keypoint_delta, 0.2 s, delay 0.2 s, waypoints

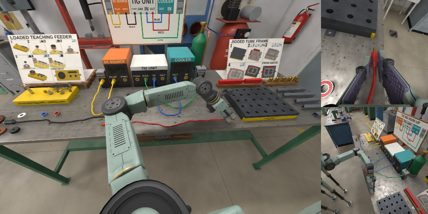R 352 452 396, 72 69 -9, 12 -25 -96, 14. Base. Camera 501, 0 70 72, 100 0 0

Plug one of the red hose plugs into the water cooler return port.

R482439490492498545500506575 B500500500
